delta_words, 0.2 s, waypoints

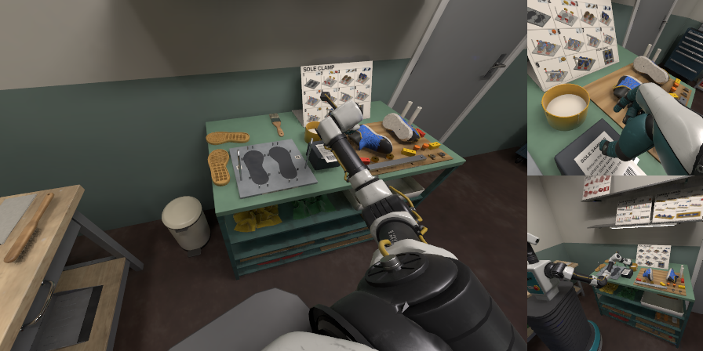R 299 455 677, -14 91 38, 77 -14 62, 33, tips 15 14 125, 15 81 126, 6 43 76, -10 40 66, -21 39 60. Base. Head -30 45. Camera 601, 1 73 68, 100 -1 0

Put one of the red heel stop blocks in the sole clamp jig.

R near 1 tipaway 0 open 63t500474499i507524499m500560549r500501500l500500500 B500500500 E501500
